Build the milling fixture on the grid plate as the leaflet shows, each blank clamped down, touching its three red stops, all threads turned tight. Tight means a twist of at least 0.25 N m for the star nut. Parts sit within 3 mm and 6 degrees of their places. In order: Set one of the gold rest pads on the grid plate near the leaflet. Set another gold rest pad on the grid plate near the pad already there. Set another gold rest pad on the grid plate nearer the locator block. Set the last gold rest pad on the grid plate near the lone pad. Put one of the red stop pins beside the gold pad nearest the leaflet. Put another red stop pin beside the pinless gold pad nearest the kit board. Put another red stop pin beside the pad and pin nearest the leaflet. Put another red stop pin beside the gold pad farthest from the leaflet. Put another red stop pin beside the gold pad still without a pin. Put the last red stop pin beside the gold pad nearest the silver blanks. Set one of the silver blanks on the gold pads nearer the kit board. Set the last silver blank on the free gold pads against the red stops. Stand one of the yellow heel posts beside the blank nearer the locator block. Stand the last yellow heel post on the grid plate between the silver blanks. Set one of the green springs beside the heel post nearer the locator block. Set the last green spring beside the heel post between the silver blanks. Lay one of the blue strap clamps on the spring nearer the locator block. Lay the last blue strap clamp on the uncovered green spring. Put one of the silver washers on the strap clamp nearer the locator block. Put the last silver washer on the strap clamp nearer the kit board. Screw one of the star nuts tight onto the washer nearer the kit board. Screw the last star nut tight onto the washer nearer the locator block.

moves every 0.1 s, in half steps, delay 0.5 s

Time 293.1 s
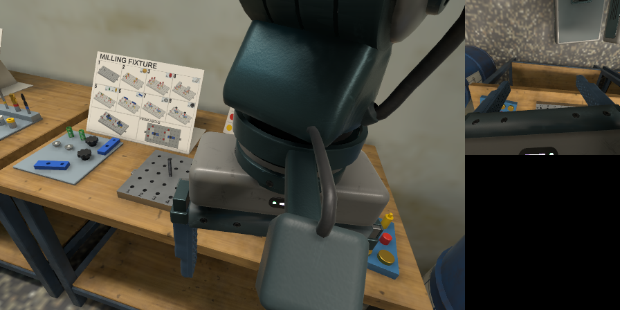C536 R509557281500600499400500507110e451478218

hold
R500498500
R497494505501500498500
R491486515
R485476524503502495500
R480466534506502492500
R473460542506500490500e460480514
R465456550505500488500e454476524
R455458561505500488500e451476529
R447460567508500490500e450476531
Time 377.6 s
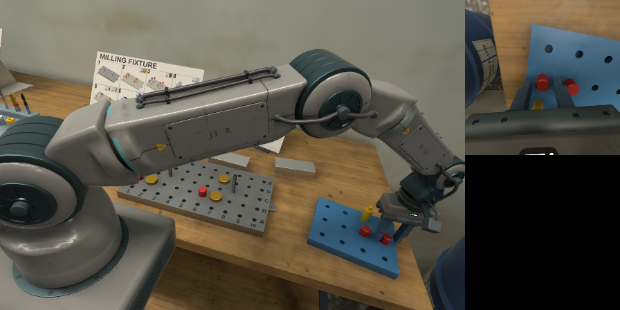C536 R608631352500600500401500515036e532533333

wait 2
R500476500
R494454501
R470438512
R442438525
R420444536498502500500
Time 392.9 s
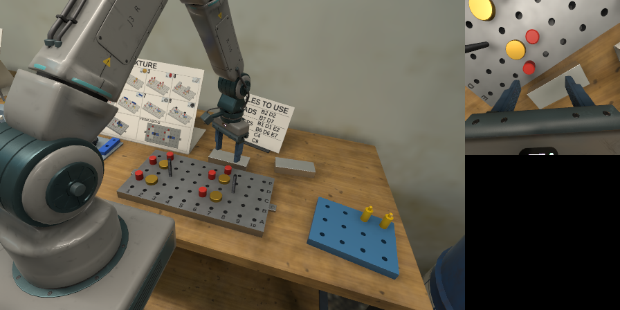C536 R505621416500600500434500576074e473492374

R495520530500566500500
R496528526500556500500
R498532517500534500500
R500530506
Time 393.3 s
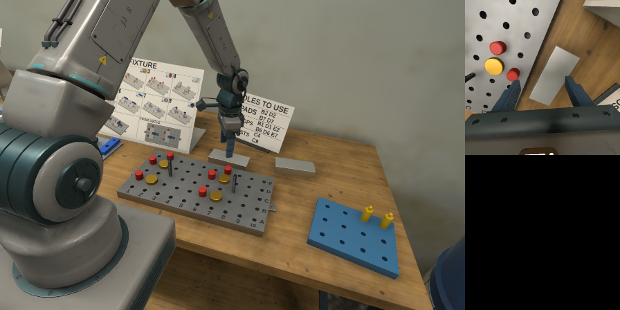C536 R503621423500600500482500598074e466495380

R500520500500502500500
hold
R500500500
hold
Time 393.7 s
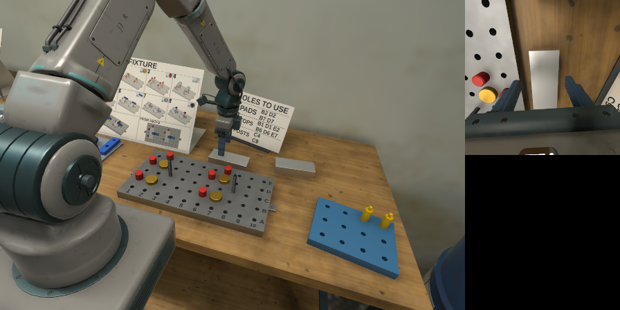C536 R503625430500600500527500596074e461501387

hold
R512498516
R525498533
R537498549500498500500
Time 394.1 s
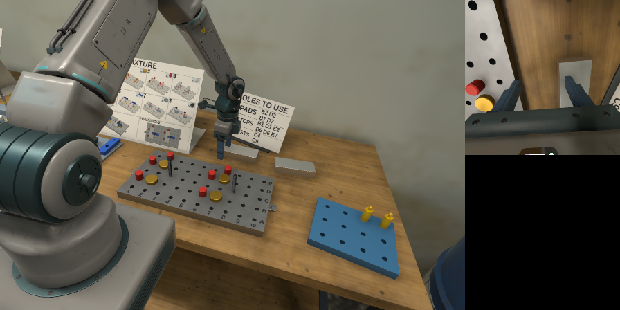C536 R503629430500600500529500596074e461504389

R540498554
R534498547
R525498535
R513498517
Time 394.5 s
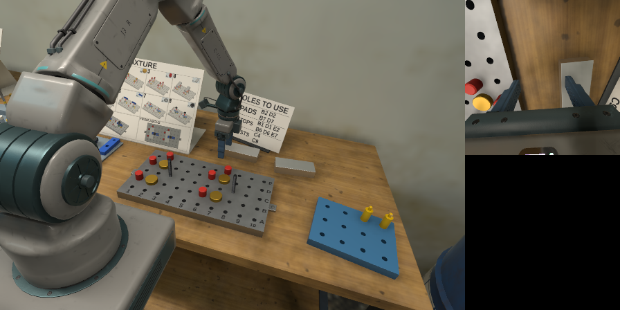C536 R504628432500600500529500596074e462504389

hold
hold
hold
R501518506
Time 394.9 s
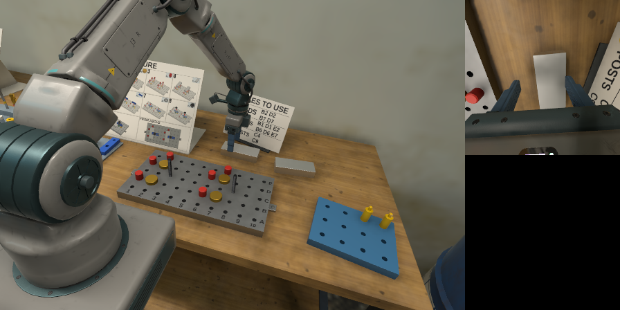C536 R511628442500600499528500596074e465512393

R504536509500498502500
R504544507
R502536501
R500520498
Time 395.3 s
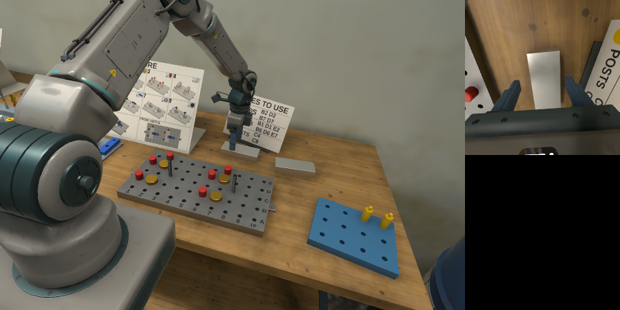C536 R512628443500600500528500596074e466513394

hold
hold
R500500500
R500500500500500500466
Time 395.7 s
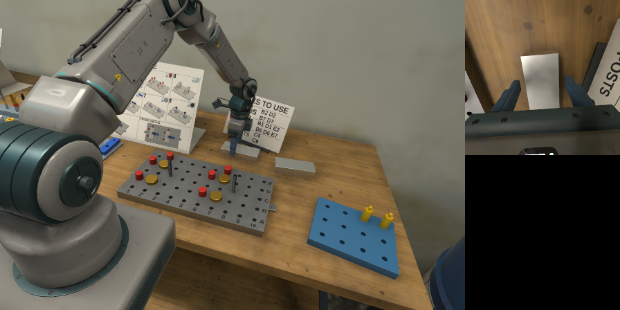C536 R513635445499600500527501596074e468518396

hold
R500500500
hold
hold
hold
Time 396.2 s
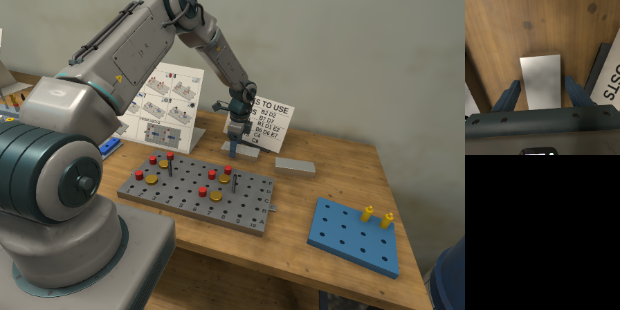C536 R513636444500600500527500596074e469519396

R495478495500496500500
R484456487502488500500
R464434472501474498500
R444426456500460498500
R431430447500450498500
R428438442500446500500
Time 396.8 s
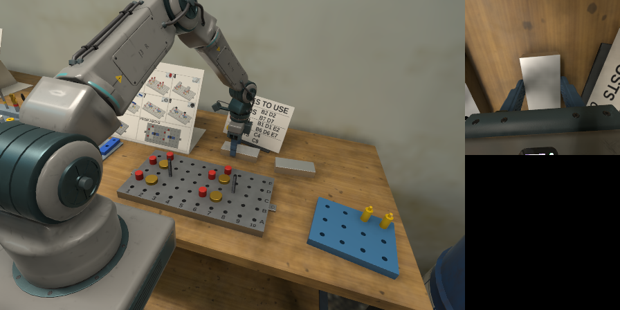C536 R513636444500600500527500596056e469519396

R425446438500444500500
R423450439500442498500
R421454437498440499500
R420456435498440500500
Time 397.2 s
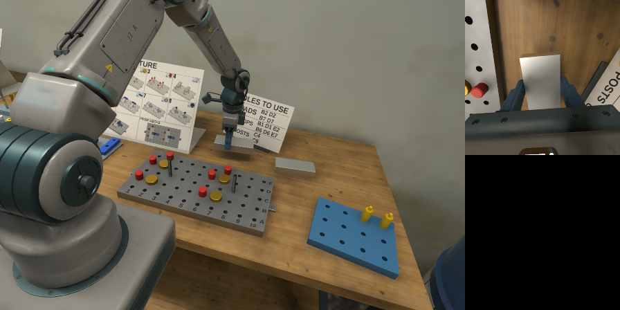C536 R504624438500600501506499600056e464507390

R420462435500440500500
R418466434500440500500
R416470434500438498500
R418474434500438498500
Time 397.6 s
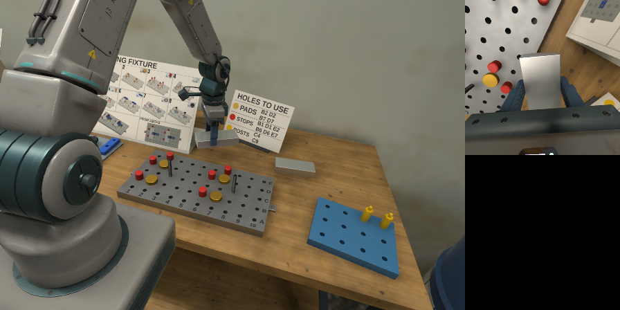C536 R489614425500600501466499594056e458490378

R418484434500438500500
R421494437500442500500
R438510451500456500500
R461524468500472500500
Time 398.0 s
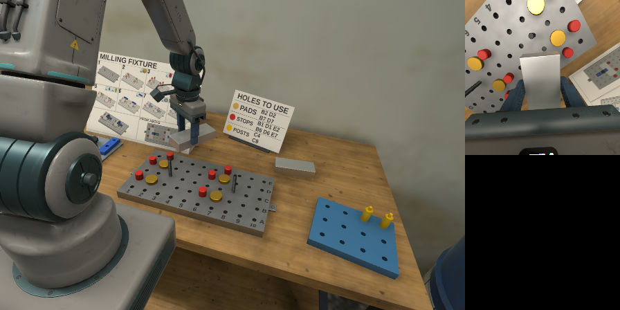C536 R472607412500600500429500570056e452479364

R484530485500486500500
R495528495
R500514500500500500500
R500502500
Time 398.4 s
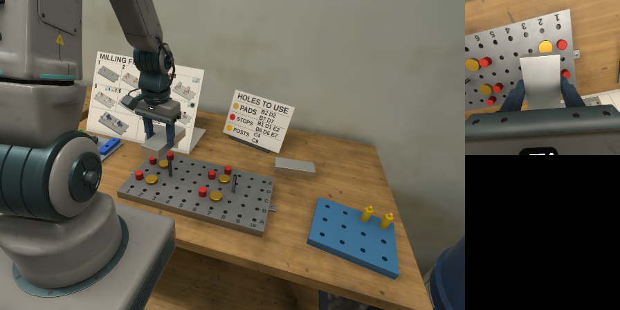C536 R455605398500600500406500534056e447472352

hold
hold
R502512500
R503528497
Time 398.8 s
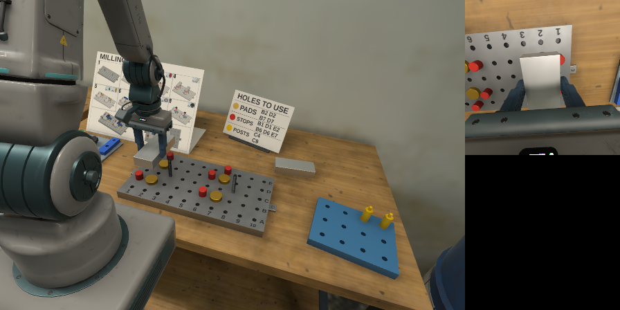C536 R452611395500600500403500525056e446474355

R503544497
R502550500
R500546500
R500536500
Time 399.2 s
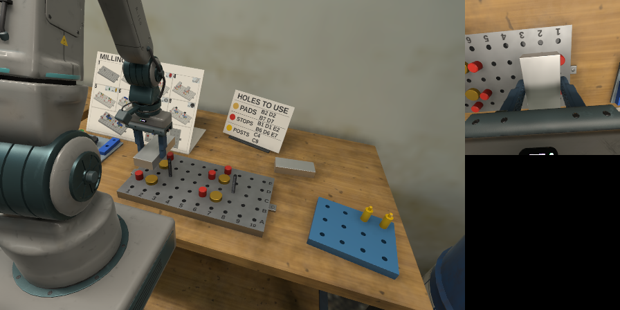C536 R452611395500600500403500525056e446474356

R500526500
R500518498
R500508500
hold
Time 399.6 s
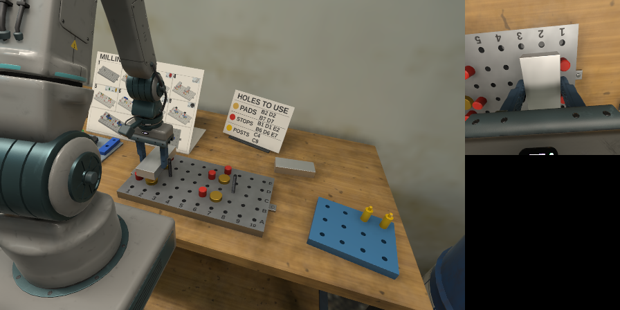C536 R452621395500600499403500525056e448479365

hold
R499500502
R498500507
R496500509
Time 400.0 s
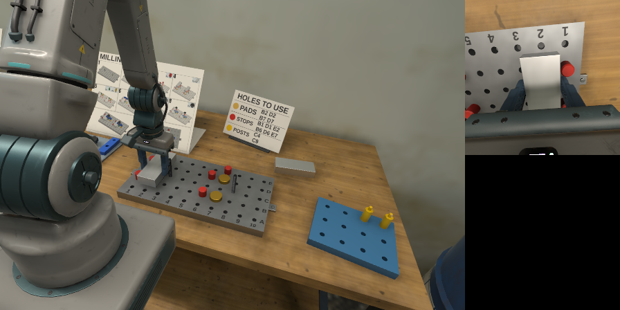C536 R452627395500600500403500525056e449483371

R496500509
R497500505502498500500
hold
hold
hold
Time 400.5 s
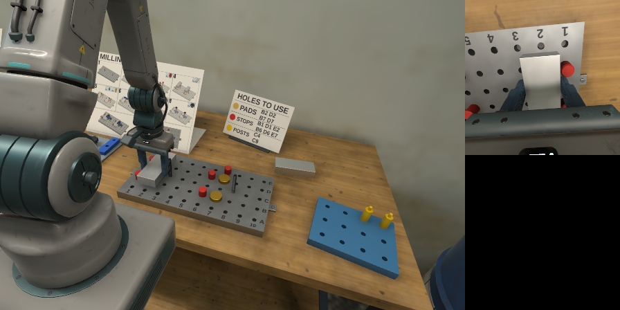C536 R452627396500600499403500525056e449484372

R499502502502500500518
hold
hold
hold
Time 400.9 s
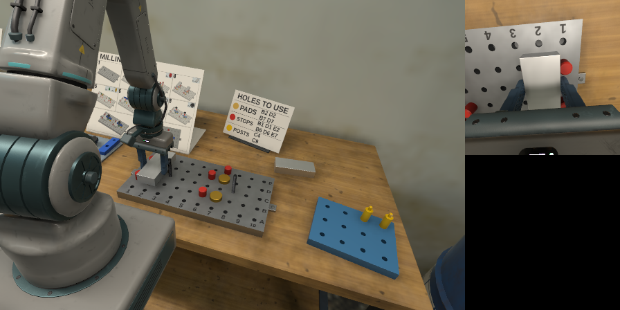C536 R452627396500600499403500525056e448484372

R501500498
hold
hold
R500484498
R503466495
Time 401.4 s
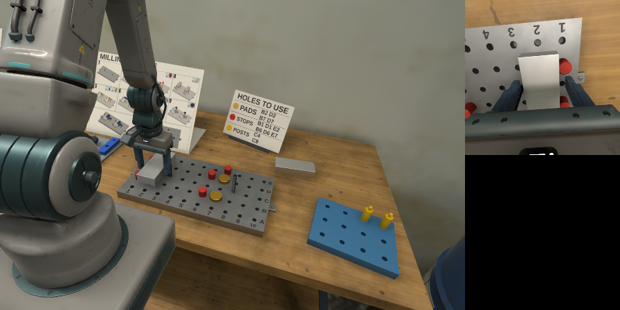C536 R451627397500600500403500525074e448484372

R518454483500504500500
R541454473500512500500
R572456476500522500500
R595458483498532500500
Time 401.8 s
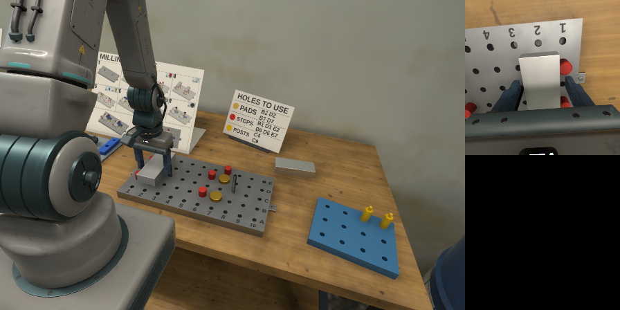C536 R451627397500600500403500525074e448484372

R608464496500538500500
R611474507500540500500
R612482518500540500500
R611486524500540500500
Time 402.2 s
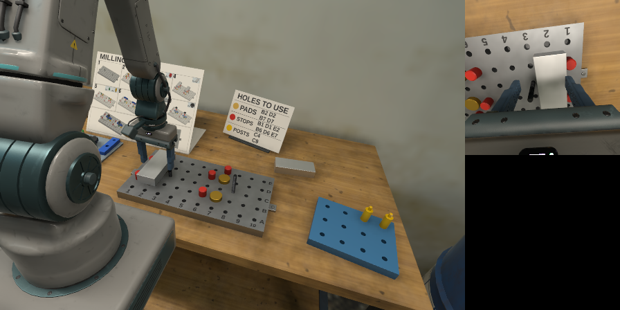C536 R457618393500600500405500530074e449478363

R610490528500542500500
R609494531500542500500
R608498537500542500500
R607500539500542500500
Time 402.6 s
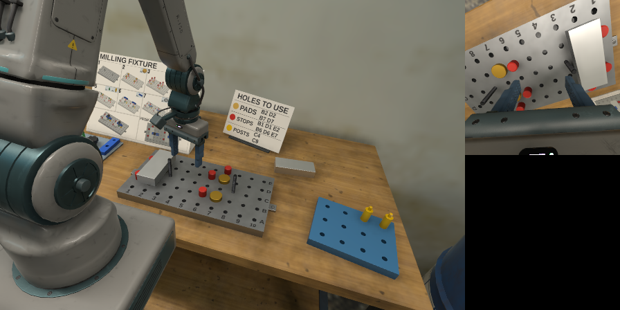C536 R479611393500600500416500555074e458475356

R605504542500542500500
R605508542500542500500
R606512544500540498500
R602514547502540500500
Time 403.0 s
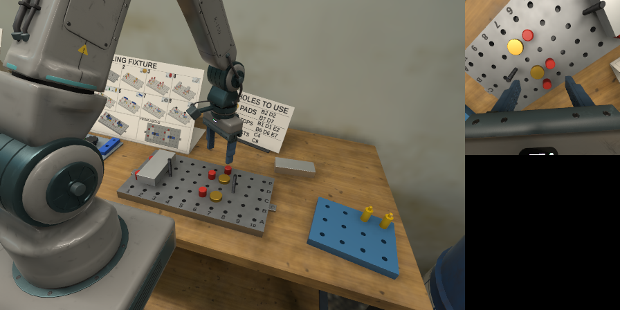C536 R501610399499600500436500577074e466479359

R600518547502540500500
R600522547500540500500
R596530548500540500500
R592538547502538500500
